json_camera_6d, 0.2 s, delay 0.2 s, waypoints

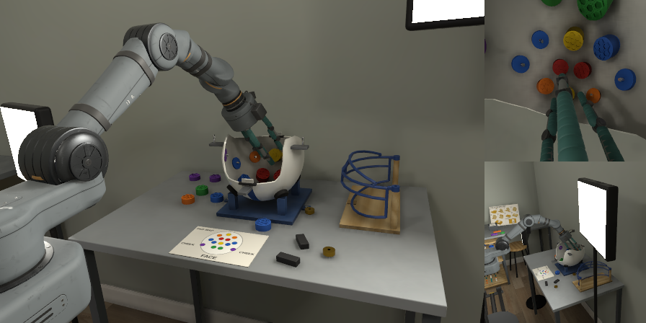R 86 -25 1103, 52 67 53, -76 64 -6, 56. Base. Camera 437, -7 -96 -29
{"arm": {"position": [0.086, -0.025, 1.103], "rotation": [0.385, 0.374, -0.844, -0.764, 0.642, -0.064], "gripper": 0.056}, "base": [0.000, 0.000, 0.000]}

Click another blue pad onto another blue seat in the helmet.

{"arm": {"position": [0.062, -0.076, 1.067], "rotation": [0.552, 0.184, -0.813, -0.651, 0.705, -0.282], "gripper": 0.061}, "base": [0.000, 0.000, 0.000]}
